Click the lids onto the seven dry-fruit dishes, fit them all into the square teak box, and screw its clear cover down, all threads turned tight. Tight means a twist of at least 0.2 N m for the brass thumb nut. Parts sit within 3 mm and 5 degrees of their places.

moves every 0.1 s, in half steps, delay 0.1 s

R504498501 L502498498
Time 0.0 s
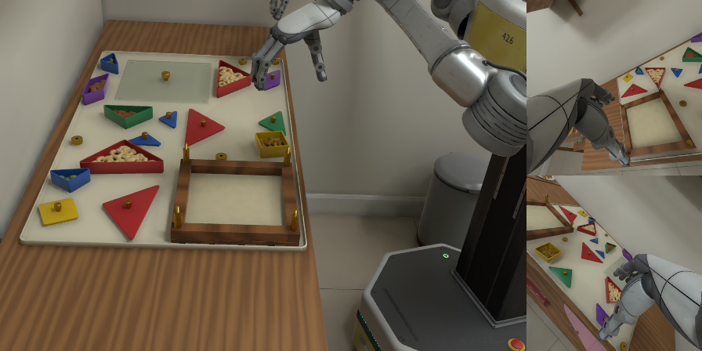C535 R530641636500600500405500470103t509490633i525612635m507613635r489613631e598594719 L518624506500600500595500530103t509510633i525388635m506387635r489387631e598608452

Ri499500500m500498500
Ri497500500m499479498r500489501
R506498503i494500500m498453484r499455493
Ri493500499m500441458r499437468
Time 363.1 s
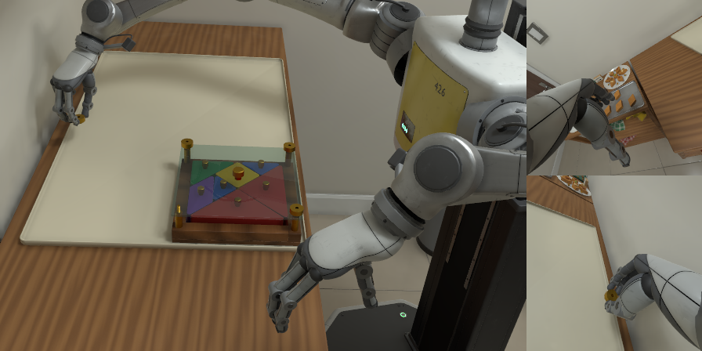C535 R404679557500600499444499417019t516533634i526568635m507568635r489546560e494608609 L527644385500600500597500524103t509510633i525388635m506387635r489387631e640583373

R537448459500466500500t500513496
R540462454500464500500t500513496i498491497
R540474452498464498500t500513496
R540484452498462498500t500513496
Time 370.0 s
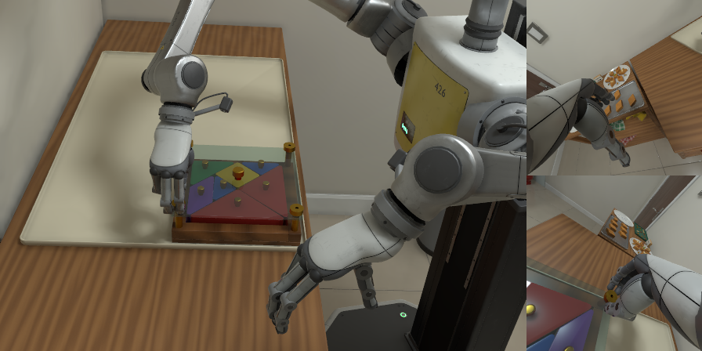C535 R469678478500600499486499401024t515529634i526570636m507569635r489546561e492585576 L527644385500600500597500524103t509510633i525388635m506387635r489387631e639583373

Rt499497500r500499506
R502496502r500499506
R504482503t500501500r500499505
R506472503500494500500r500499504
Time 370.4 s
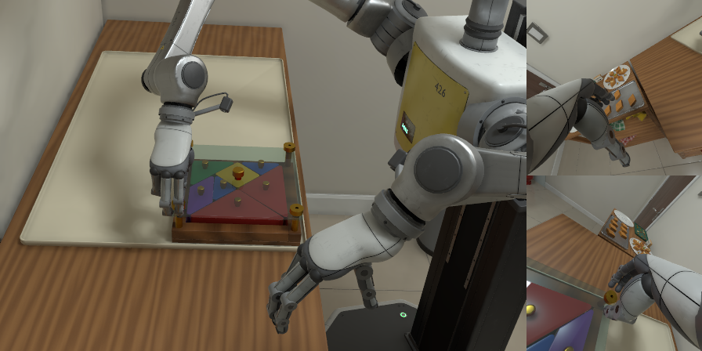C535 R469678478500600499487499401035t514524634i526576636m507576635r489545567e492585576 L527644385500600500597500524103t509510633i525388635m506387635r489387631e639583373

R504480503500470500500
R502492502500442500500
R499500504500416500500e471584493
R500500502500400500500
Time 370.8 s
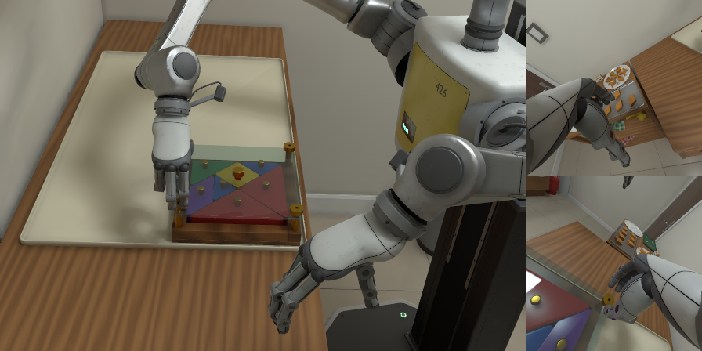C535 R470674478500600499509499400035t514525634i526576636m507576635r489544571e490590579 L527644385500600500597500524103t509510633i525388635m506387635r489387631e639583373

R502500500500394498500
R504500501500392498500
R504498501500392500500
R502498500500392500500
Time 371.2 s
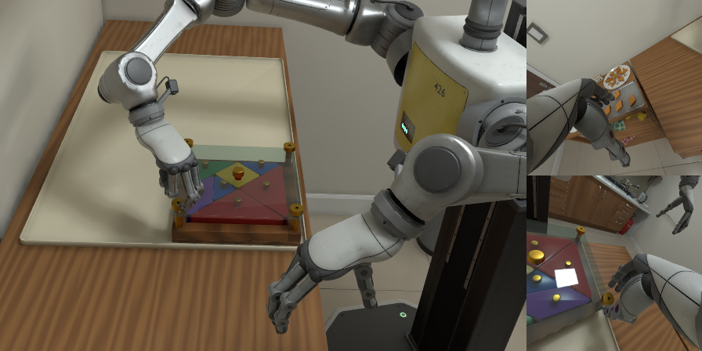C535 R470674479501600499577499436035t514525634i526576636m507576635r489544571e485605566 L527644385500600500597500524103t509510633i525388635m506387635r489387631e640583373

R502500502502392500500
R504500501504392501500
R504498501504390501500
R504496501502390502500e532490402
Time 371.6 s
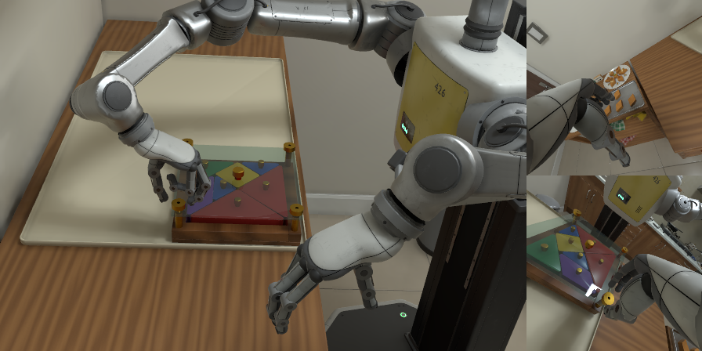C535 R470675479501600499599499512035t514525634i526576636m507576635r489544571e488610543 L527644385500600500597500524103t509510633i525388635m506387635r489387631e640583373

R504498503502392502500
R504496503504392503500
R502498502502392502500
R502498502502392502500e524444480
